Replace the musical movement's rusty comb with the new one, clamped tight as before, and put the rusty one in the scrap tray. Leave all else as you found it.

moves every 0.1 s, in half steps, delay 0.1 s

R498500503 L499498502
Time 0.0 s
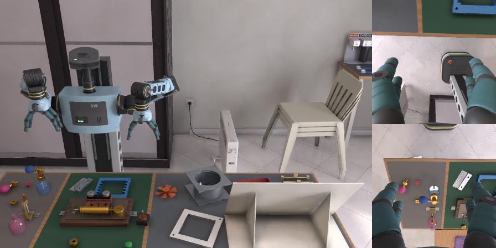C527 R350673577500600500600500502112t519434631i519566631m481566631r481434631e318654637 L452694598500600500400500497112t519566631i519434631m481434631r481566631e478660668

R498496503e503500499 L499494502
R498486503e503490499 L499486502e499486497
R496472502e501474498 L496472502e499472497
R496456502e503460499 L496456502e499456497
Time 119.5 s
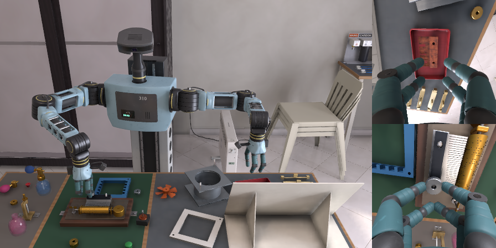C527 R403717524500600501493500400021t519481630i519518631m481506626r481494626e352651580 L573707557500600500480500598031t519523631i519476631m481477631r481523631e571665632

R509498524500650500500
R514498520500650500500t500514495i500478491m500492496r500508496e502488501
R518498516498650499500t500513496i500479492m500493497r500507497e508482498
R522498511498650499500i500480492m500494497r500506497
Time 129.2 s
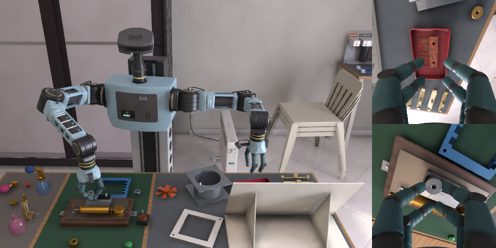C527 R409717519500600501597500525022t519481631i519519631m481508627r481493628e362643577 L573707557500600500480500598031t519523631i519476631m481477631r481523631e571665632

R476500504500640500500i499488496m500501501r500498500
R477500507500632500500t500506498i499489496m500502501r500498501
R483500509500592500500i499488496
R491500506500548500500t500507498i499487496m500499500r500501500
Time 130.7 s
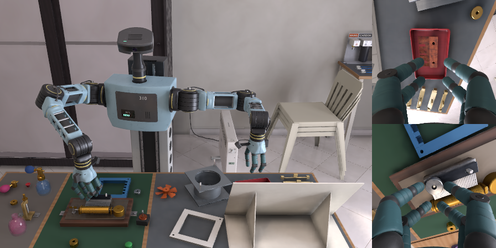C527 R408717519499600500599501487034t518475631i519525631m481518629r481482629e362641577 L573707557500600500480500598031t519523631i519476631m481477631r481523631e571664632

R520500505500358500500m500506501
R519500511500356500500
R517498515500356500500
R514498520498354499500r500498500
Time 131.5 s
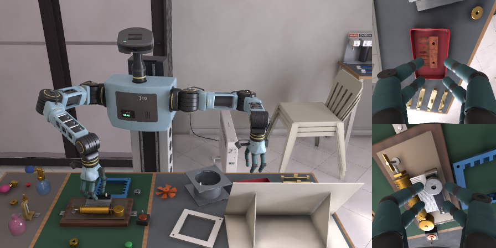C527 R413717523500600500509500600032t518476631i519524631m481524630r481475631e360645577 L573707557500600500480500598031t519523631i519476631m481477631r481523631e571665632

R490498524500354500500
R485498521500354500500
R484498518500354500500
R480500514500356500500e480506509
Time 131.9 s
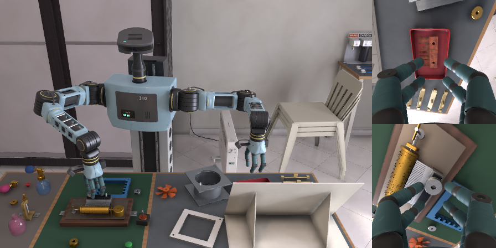C527 R411717527500600500430500571032t518476631i519524631m481524630r481475631e356647579 L573707557500600500480500598031t519523631i519476631m481477631r481523631e571665632

R478500510500356500500
R476498504498356499500
R476498502500354500500
R476500497500354500500
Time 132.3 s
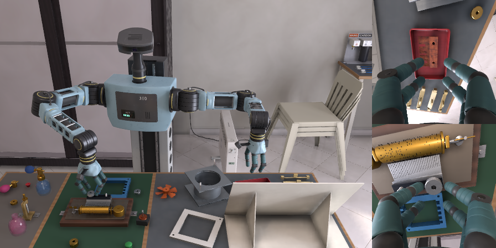C527 R408717528500600500400500494032t518476631i519524631m481524630r481475631e352649580 L573707557500600500480500598031t519523631i519476631m481477631r481523631e571665632

R477500491500354500500
R482500487500354500500
R484498483500354500500e505506496
R488500481500354500500e508506495
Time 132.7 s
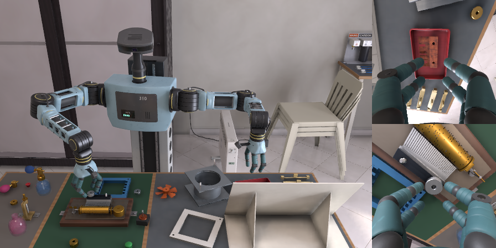C527 R405717526500600500440501420032t518476631i519524631m481524630r481475631e351651580 L573707557500600500480500598031t519523631i519476631m481477631r481523631e571665632

R494500480500356500500e510506495
R498500480500356500500e515510490
R502498480498362499500e515508490
R503498488498402499500
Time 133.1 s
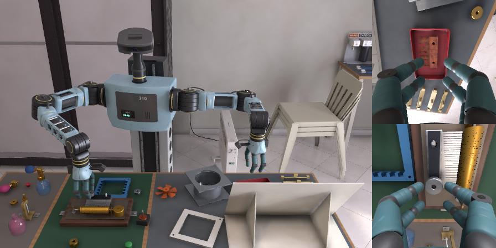C527 R404717522500600501532501405032t518476631i519524631m481524630r481475631e353652579 L573707557500600500480500598031t519523631i519476631m481477631r481523631e571665632

R501498494498448499500
R500500500
hold
hold
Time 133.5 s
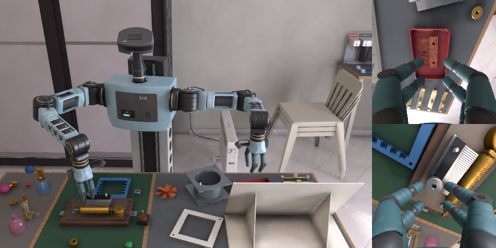C527 R404717521500600500552500415032t518476631i519524631m481524630r481475631e354653579 L573707557500600500480500598031t519523631i519476631m481477631r481523631e571664632

Rt500504500i500496500m500496500r500504500
hold
Rt500504500
Rt500504500i500496500m500497500r500504500
Rt501500500i500496500m500497500
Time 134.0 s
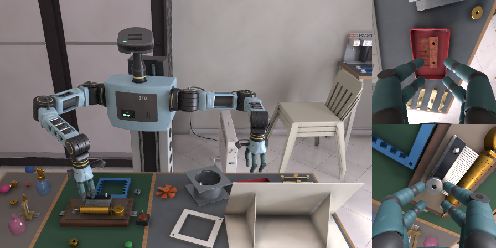C527 R404718521500600500552500415024t518480631i519521631m481519630r481480631e354653579 L573707557500600500480500598031t519523631i519476631m481477631r481523631e571664632

Rt500503499i500496499m500497499r500504499
Rt500509497i500487496m500488496r500512496
Rt500515494i500479491m500481492r500519492
R498498503500508500500t500516494i500477490m500481492r500519492
R497498510500546500500t500517494i500476490m500486494
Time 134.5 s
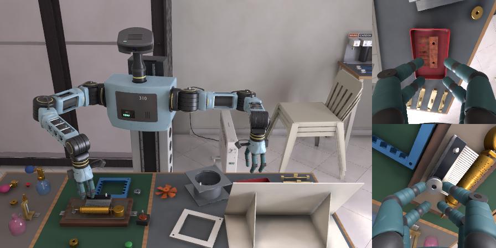C527 R404718521500600500552500415021t518482630i519519630m481506626r481493626e354653579 L573707557500600500480500598031t519523631i519476631m481477631r481523631e571664632

R495498516500590500500m500491496
R494498522500624500500t500516494
R497498524500636500500t500515495i500478491m500493497r500508497
R502498524500640500500t500514495i500479492m500494498r500506498
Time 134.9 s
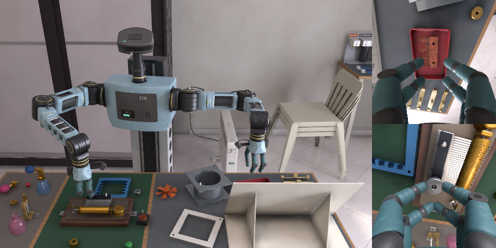C527 R403718524500600500503500400021t518482630i519519630m481505626r481494626e352652580 L573707557500600500480500598031t519523631i519476631m481477631r481523631e571664632

R507498523500640500500t500513496i500480493m500495498r500505498e498486503
R511498521501640498500t500512496i500482493m500496498r500504498e501482503
R515498518501640498500t500511496i500484494m500498499r500502499
R518498513501642498500t500510497i500486495m500499500r500501500
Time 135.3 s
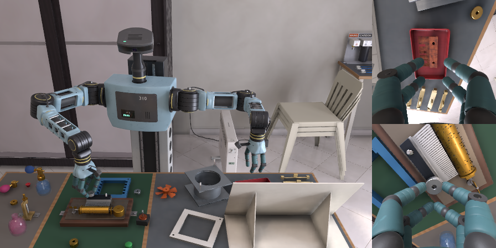C527 R405718527500600500421500438021t518482631i519519631m481506627r481493627e351649581 L573707557500600500480500598031t519523631i519476631m481477631r481523631e571665632

R520498510500642500500t501509497i500487495m500501500r500499500
R520498505500640500500t501508498i500488496
R521500501500640500500m500502501r500498501
R519500495500640500500
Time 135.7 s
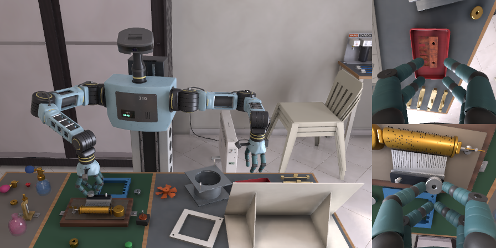C527 R409718528500600500401500517022t519481631i519519631m481507627r481492627e354648580 L573707557500600500480500598031t519523631i519476631m481477631r481523631e571665632

R519500493500640500500e525488489
R514498488498640499500i500489496
R512498484498640499500t500507498i500490497m500501500r500499500
R508500484500640500500t500506498m500502500r500498500
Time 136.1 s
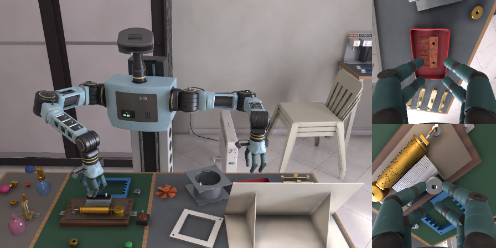C527 R412718526500600500446500584022t518481631i519520631m481509628r481491628e357646578 L573707557500600500480500598031t519523631i519476631m481477631r481523631e571665632

R504500481500642500500i500491497
R498500480500642500500
R495500481500642500500t501509497i500488496m500498499r500502499e523488493
R487500483500640500500t501512496i500484494m500494498r500506498
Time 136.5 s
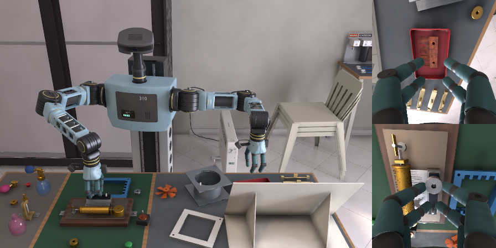C527 R413718523500600500516500599022t518481631i519519631m481510628r481489628e361645576 L573708557500600500480500598031t519523631i519476631m481477631r481523631e571665632

R484498483498640499500t501513496i500482494m500492497r500508497
R482498487500640500500i500482493
R480498490500642500500t501512496i500483494m500497499r500503499
R477498495500642500500t501509497i500485495m500499500r500501500
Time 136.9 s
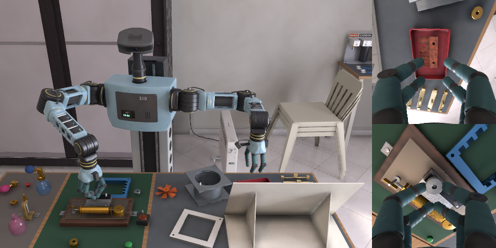C527 R411718520500600500584500555021t518482631i519519631m481506627r481493627e362643576 L573707557500600500480500598031t519523631i519476631m481477631r481523631e571665632

R478500498500642500500t501507498i500488496m500502501r500498501
R477500503500642500500t501506498i500490497m500504501r500496501
R480500506500634500500t501505498i500491497m500505501r500495501
R484498507500596500500t501505499i500492498m500505502r500496502
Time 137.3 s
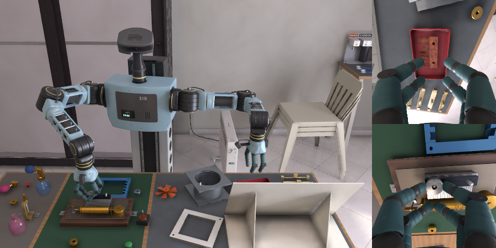C527 R407718519500600500597500475022t518481631i519520631m481509628r481491628e361641577 L573707557500600500480500598031t519523631i519476631m481477631r481523631e571665632

Rt501507498i500489497m500501500r500500501
R497498505t501511496i500484494m500493497r500507497
Rt501512496i500482493m500491496r500509496
Rt501511496i500484494m500494498r500506497
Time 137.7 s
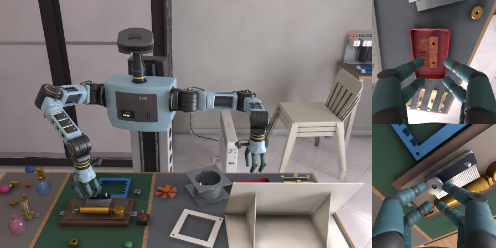C527 R406718520500600501584501446021t518482631i519519631m481508627r481492628e361640578 L573707557500600500480500598031t519523631i519476631m481477631r481523631e571665632

Rt500507498i500488496m500499500r500501500
Rt500503499i500496499m500501500r500499500
Rt500499500i500501500m500502500r500498501
Rt500497500i500503500m500504501r500496501
Rt500495500i500505500m500506501r500494501
Rt501492500i500508500m500513503r500487502
Rt501495500i500504500m500514503r500487503
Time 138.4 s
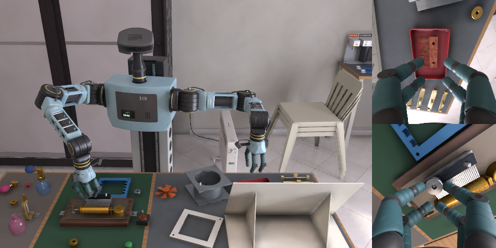C527 R406718520500600501584501446030t518477631i519523631m481511628r481488628e361640578 L573707557500600500480500598031t519523631i519476631m481477631r481523631e571665632

Rm500512502r500489502
Rm500508502r500493502
Rr500495501
R499496502
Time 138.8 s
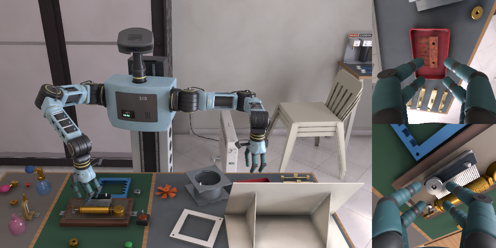C527 R406718520500600501584501446037t519473631i519527631m481524631r481476631e361640578 L573707557500600500480500598031t519523631i519476631m481477631r481523631e571665632

R499478502500492500500
R504458505500480500500
R527456521500450500500e506478506
R559466538498420499500e516480500
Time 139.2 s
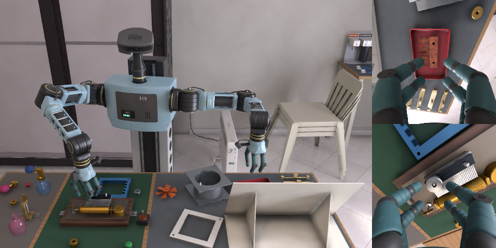C527 R406714520500600501588501452037t519473631i519527631m481526631r481474631e361638579 L573707557500600500480500598031t519523631i519476631m481477631r481523631e571665632

R585482553500398500500
R600490563500388500500
R605496566500384500500
R607498567500384500500
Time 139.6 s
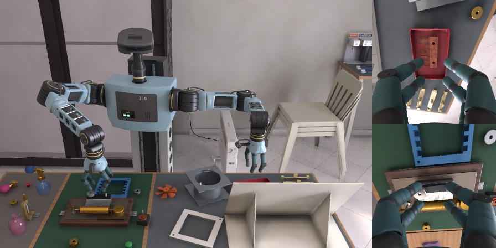C527 R421710528499600500600501509037t519473631i519527631m481526631r481474631e366636577 L573707557500600500480500598031t519523631i519476631m481477631r481523631e571665632

R607500567501384498500
R607500567501386498500
R607502567501386498500
R602506564500386500500
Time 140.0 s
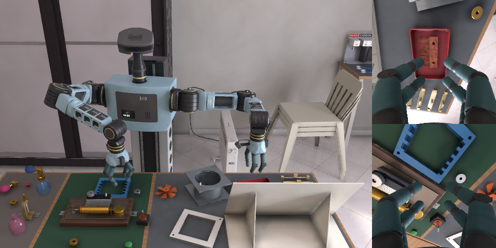C527 R442710541499600500565501576037t519473631i519527631m481526631r481474631e375638574 L573707557500600500480500598031t519523631i519476631m481477631r481523631e571665632

R583528552500384500500
R559550538501388498500
R531564521499404497500
R513562510499426497500
